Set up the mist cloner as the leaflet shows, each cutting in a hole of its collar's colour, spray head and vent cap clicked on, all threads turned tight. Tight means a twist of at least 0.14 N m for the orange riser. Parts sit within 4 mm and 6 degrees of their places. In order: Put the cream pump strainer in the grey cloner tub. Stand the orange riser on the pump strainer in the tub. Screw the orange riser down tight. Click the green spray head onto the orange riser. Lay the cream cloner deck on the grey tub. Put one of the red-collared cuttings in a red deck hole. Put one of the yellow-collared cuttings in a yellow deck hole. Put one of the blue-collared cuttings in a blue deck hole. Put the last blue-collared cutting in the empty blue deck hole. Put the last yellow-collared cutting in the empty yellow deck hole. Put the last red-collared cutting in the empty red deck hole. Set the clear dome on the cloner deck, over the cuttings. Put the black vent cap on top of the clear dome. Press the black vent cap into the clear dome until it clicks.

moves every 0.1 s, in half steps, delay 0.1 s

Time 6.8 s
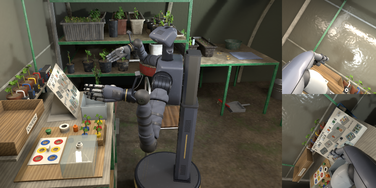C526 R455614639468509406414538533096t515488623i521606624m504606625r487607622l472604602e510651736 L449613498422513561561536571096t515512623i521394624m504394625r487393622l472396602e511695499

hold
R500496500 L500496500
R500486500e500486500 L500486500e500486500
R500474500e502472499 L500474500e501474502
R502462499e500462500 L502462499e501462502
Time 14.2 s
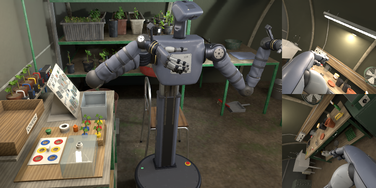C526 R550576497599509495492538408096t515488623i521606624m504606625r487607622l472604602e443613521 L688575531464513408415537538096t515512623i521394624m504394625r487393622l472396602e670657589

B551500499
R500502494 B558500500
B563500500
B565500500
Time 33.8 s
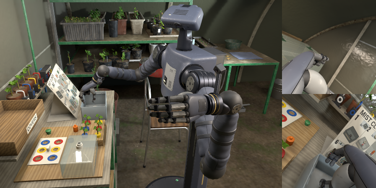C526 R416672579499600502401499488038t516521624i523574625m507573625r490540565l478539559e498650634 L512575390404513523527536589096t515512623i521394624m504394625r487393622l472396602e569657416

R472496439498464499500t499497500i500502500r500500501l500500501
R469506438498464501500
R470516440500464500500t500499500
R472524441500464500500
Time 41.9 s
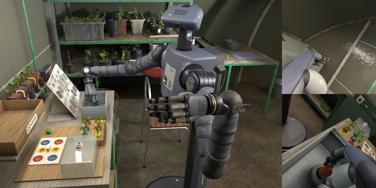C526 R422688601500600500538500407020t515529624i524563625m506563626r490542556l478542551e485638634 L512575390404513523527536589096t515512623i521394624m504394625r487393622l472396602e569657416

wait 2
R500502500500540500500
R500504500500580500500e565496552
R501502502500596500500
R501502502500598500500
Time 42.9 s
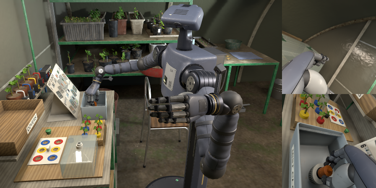C526 R422689601500600501442501418020t514528624i524563625m507563626r490542556l478542551e506634650 L512575390404513523527536589096t515512623i521394624m504394625r487393622l472396602e569657416

R500504500498596501500e544568473
R500504500500598500500t505523493i498489496m499489495r500501500
R502502499500600500500
R500502500500600500500
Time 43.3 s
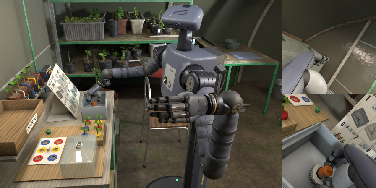C526 R422689601500600500406500465020t514528624i524563625m507563626r490542556l478542551e515646645 L512575390404513523527536589096t515512623i521394624m504394625r487393622l472396602e569657416

R500502500502600499500
R500502500502598499500t503519494i498490497m500490496
R500502500500566500500t501508498i499496499m500496499
R500502500500528500500t499500500i500501500m500501500
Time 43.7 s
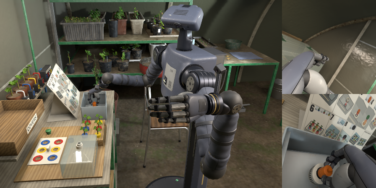C526 R422689601500600500411500545020t515528624i524563625m506563625r490543556l478542551e512661629 L512575390404513523527536589096t515512623i521394624m504394625r487393622l472396602e569657416

Rt500498500i500502500m500502500
R502502499502498499500t500498500i500503500m500503500
R500502500500466500500t500497500i500504500m500504500
R500500500500430500500t501497500i500504500m500504500r500498503l500499503
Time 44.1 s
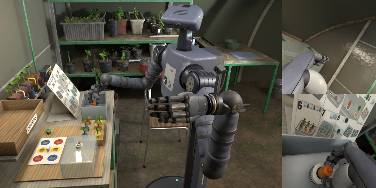C526 R422689601500600500416500555025t514526624i524566625m506566626r490543556l478542551e510662626 L512575390404513523527536589096t515512623i521394624m504394625r487393622l472396602e569657416

R501498502500408500500t501498500r500497504
R501498502500402500500t501500500r500498506l501498506
R501498502498402501500r500500504
R500496500498402501500r500500502l500500503e489422555
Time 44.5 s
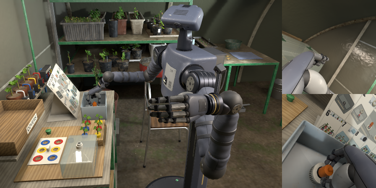C526 R422689601501600501400501497031t515523624i524570625m506570626r490540561l478540555e515651641 L512575390404513523527536589096t515512623i521394624m504394625r487393622l472396602e569658416

R498496499498406501500r500500502l500500502
R498496501498410501500r500500502l500500502e465460514
R497496503498408501500r500500502
R498498501498404501500r500500502
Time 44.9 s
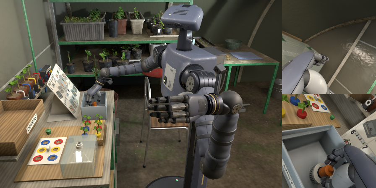C526 R422689601501600501425502433031t515524624i524570625m506570626r490540564l478540558e511638649 L512575390404513523527536589096t515512623i521394624m504394625r487393622l472396602e569658416

R498498499498404501500
R498500499498402501500t500501500i500499500m500499500
R498498501498402501500t500505500i500495500m500494500
R500498500500402500500
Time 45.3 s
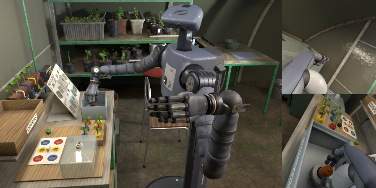C526 R422689601500600500488500401030t515524624i524570625m506570626r490540566l478540559e497639643 L512575390404513523527536589096t515512623i521394624m504394625r487393622l472396602e569657416

R500498500502428499500t500505500i500495500m500494500
R500500500502468499500t500499500i500495500m500499500
Rt499502499i500499499m500498499
Rt500512497i499495498m500495498r500500499l501500499
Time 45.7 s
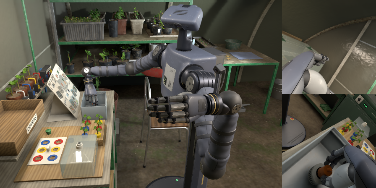C526 R421689601500600500537500407023t516526625i524565626m506564626r490540566l478540559e485639634 L512575389404513523527536589096t515512623i521394624m504394625r487393622l472396602e569657416

R501500502500526500500t501521494i499492497m500491496r500500497l500500497
R501500502500564500500t502524492i499489497m500489495l501500497
R502500501500590500500r500500497
R502500501500598500500i498489497r500500497l501501498
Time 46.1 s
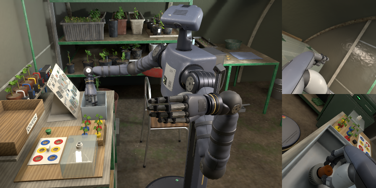C526 R421689601500600500516500401020t515529624i524564625m506563625r490540563l479540557e490639638 L512575390404513523527536589096t515512623i521394624m504394625r487393622l472396602e569657416

R500500500500598500500t504522493m499488495l500500498
R500500500501598502500r500500497l500500498
R501500498501596502500e566512518
R501500498501596502500r500501497l500501498e561560482
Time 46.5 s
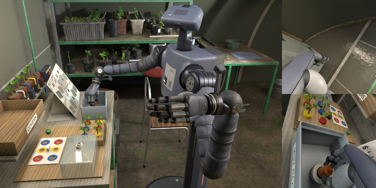C526 R422689601501600501446501416020t515529624i524564625m506563625r490540560l479540554e506637648 L512575390404513523527536589096t515512623i521394624m504394625r487393622l472396602e569658416

R500500500500598500500e550574465
R500500500500600500500
R499500498502600501500r499501499l500501498
R500500500502598501500
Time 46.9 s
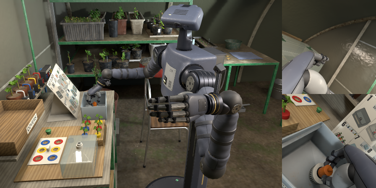C526 R422689601501600500404501472020t515529624i524564625m506563625r490541557l479541552e516649643 L512575390404513523527536589096t515512623i521394624m504394625r487393622l472396602e569657416

R500500500501598502500
R500500500502598499500t504521493m500489496r500501499
R499500498502574499500t502511497i499495498m500495498
R499500498502534499500t499500500i500501500m500501500r500499500
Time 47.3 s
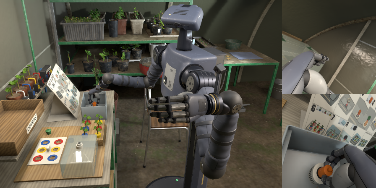C526 R422689601500600499410500543020t515529624i524564625m506563625r490542557l478542551e514663627 L512575390404513523527536589096t515512623i521394624m504394625r487393622l472396602e569657416

Rt500499500i500502500m500502500r500499501
Rt500498500i500503500m500503500
R500500500500474500500t500497500i500504500m500503500
R500500500499436498500t500497500m500503500
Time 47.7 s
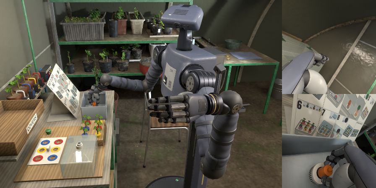C526 R422689601500600500417500556025t514526624i524566625m506566626r490541557l478542551e512665623 L512575390404513523527536589096t515512623i521394624m504394625r487393622l472396602e569657416

R501500502501412498500m500503500r500500501l500499501
R501500502500404500500r500500504l500499503
R501500502498402501500r500499503l501498506
R500498500498402501500t501500500r500499506
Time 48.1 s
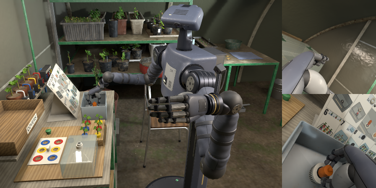C526 R422689601501600501400501502031t514524624i524569625m506570626r490541558l478541552e516656637 L512575390404513523527536589096t515512623i521394624m504394625r487393622l472396602e569657416

R500498500498402501500l500500502e476434547
R498498501498402501500r500500504l500500502
R498498501498402501500e452474499
R499498502498402501500l500500502
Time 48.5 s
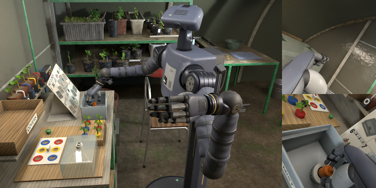C526 R422689601501600501424501435031t515524624i524569625m506570626r490540564l478540557e512642647 L512575390404513523527536589096t515512623i521394624m504394625r487393622l472396602e569658416

R500500500498402501500r500500501
R498500501500402500500t500501500i499499500m500499500l501500502
R499500498500402500500t500505500i499495500m500494500
R500498500500402500500
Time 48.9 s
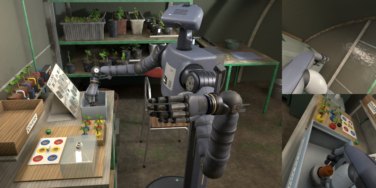C526 R422689601500600500487500401030t515524624i524569625m506570626r490540566l478540559e498641641 L512575390404513523527536589096t515512623i521394624m504394625r487393622l472396602e569657416

R500498500499428498500t500505500i500495500m500494500
R500498500500468500500t500499500i500495500m500499500
Rt499505499i500497499m500497499l500500499
Rt500515496i499494498m500494497r500500497l500500498
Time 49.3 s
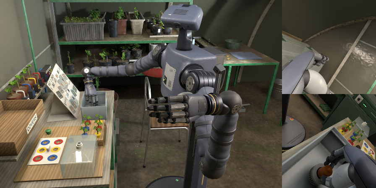C526 R422689601500600500537500407023t516526625i524564626m506564626r490540566l479540560e486639633 L512575389404513523527536589096t515512623i521394624m504394625r487393622l472396602e569657416

Rt501523493i499491497m500490496l500500497
Rt502523492i498490496m500489495r500500497
R500500500t502523492i498489496m500488495r500500497l501500498
R500500500500528500500r500500497l501501498
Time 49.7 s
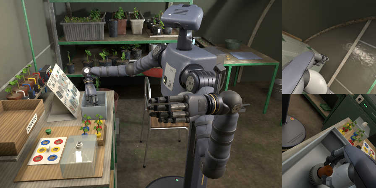C526 R422689601500600500537500407020t516529624i524564625m506564625r490540563l479540557e486640634 L512575390404513523527536589096t515512623i521394624m504394625r487393622l472396602e569657416

R500500500500572500500r500500497l500500498
R500500500500602500500r500500497l500500498
R500500500500610500500
R500502500500610500500r500501497l500501498e586500544
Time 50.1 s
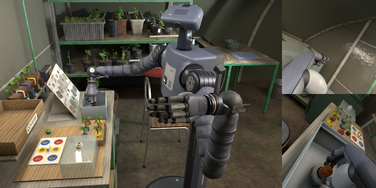C526 R422689601500600500492500400020t516529624i524564625m507564625r490540560l479540554e496641640 L512575390404513523527536589096t515512623i521394624m504394625r487393622l472396602e569657416

R501500498500610500500e582536511
R502500499501608502500e572564481
R500500500501606502500r500501499l500501498
R500500500500604500500e535562454
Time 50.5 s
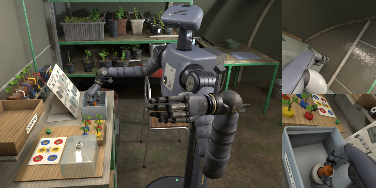C526 R422689601501600500423501437020t515529624i524563625m507564625r490541557l478541552e513647644 L512575390404513523527536589096t515512623i521394624m504394625r487393622l472396602e569658416

R500502500500608500500
R500500500502612501500r499502499
R500500500502612501500
R500500500502590499500t502513497i499494499m499493498r500501500
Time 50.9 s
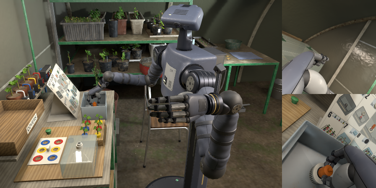C526 R422690601500600500401500511020t515529624i524563625m507564625r490542556l478542551e517661631 L512575390404513523527536589096t515512623i521394624m504394625r487393622l472396602e569657416

R500500500502548499500t500501500i500499500m500499500r501499500
Rt500499500i500501500m500501500
Rt500498500i500503500m500503500r500499500
R500500500499478498500t500497500i500504500m500504500
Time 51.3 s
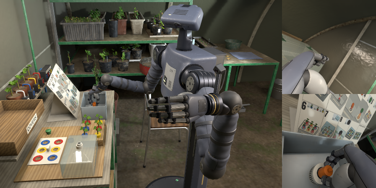C526 R422689601499600500414499550023t515527624i524564625m507565626r491542556l478542551e514667620 L512575389404513523527536589096t515512623i521394624m504394625r487393622l472396602e569657416

R500500500499436498500t500497500
R501500502500404500500m500503500r500499502l500499501
R501500502500392500500i500501500r499501504l501497503
R501498502498390501500i500501500m500501499r500499504l500499504
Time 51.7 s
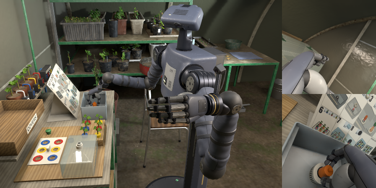C526 R422690601501600501401501512030t515524624i524568625m507569626r491541557l478541551e517661630 L512575389404513523527536589096t515512623i521394624m504394625r487393622l472396602e569657416

R500498500498394501500r500499503l500499503e481428564
R498498499498398501500i500501500r500497504l500500505
R498498499498400501500
R498498501498398501500r500500502l501500504
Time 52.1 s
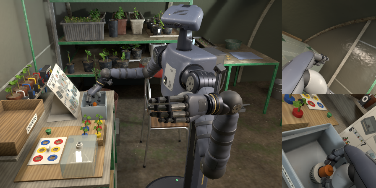C526 R422690601501600501416501445031t515523624i524569625m507570625r490540561l478540555e513646644 L512575390404513523527536589096t515512623i521394624m504394625r487393622l472396602e569658416

R501500502498394499500r500501502
R498500501498392499500t500505500i500496500m500496500r500501503
R498498499498390501500i500495500r500501502
R499498498500396500500t500505500i500495500m500496500
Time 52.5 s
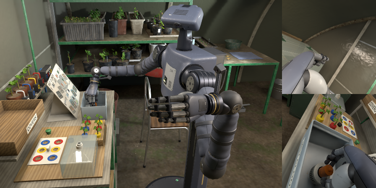C526 R422690601500600500488500401029t515524624i524569625m507569625r490540565l479539560e498642640 L512575390404513523527536589096t515512623i521394624m504394625r487393622l472396602e569657416

R500498500500434500500t500500499i500495500m500495500
Rt500499500i500499500
Rt500501500i499498500m499500500
R502500501502508499500t500511498i499495499m500498499r500500499l500500499
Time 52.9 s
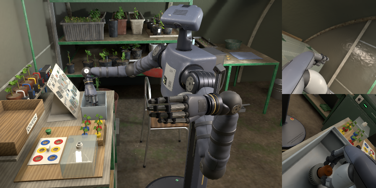C526 R421689601500600500537500407024t515526624i524565626m507564625r490540566l479539560e486640633 L512575389404513523527536589096t515512623i521394624m504394625r487393622l472396602e569657416

R501502502502546499500t501517495i499491497m500494497r500500497l500500497
R500502500500588500500t502517495i499491497m500493497
R500500500500608500500t502517495i498491497m499492497r500500497l501500497
R501500502501610502500t503519495i498490497m499491497r500500497
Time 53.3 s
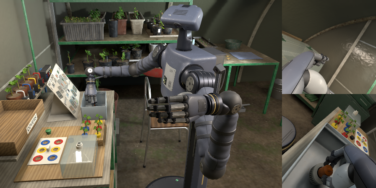C526 R422690601500600501514501401020t514528624i524564626m507564625r490540564l479539558e494642638 L512575390404513523527536589096t515512623i521394624m504394625r487393622l472396602e569657416

R500500500501608502500t504521493i498489496m500490496r500500497l501501498e583504536
R499500498499606502500t504521493i498488496r500500497l500500498e577542498
R499500498499606502500r500500497l500500498e567572466
R500500500501608502500l500500498e549574452
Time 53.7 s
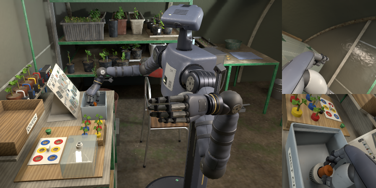C526 R422690601501600500431501427020t514529624i524563625m506564625r491540560l479540555e511645644 L512575390404513523527536589096t515512623i521394624m504394625r487393622l472396602e569657416

R500500500502608499500
R500500500502610499500m499490496r499501498l500501498
R500500500501612502500e491572405
R500500500501610502500t503518495i498490497m499491497r500501499
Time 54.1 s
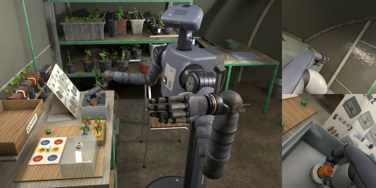C526 R422690601501600500400501499020t515529624i524563625m506564625r490540558l479540552e518660632 L512575390404513523527536589096t515512623i521394624m504394625r487393622l472396602e569657416

R499498498502576499500t501508498i499496499m500497499r500500501l500500501
Rt500499500i500501500m501501500l500499501
Rt500498500i500502500m501502500r500499501
R501500502500496500500t501497500i500503500m500503500
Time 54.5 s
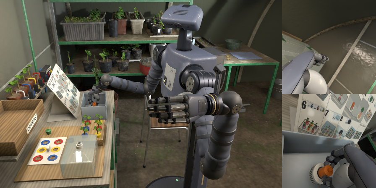C526 R422690601500600500414500551022t514528624i524564626m506565625r490541558l478540552e514669618 L512575389404513523527536589096t515512623i521394624m504394625r487393622l472396602e569657416

R500500500500462500500t500497500i500503500m500503500
R500500500500420500500
R501500502500396500500t500499500i500503500r500500502l501500502
R501500502500390500500m500501500l501499504
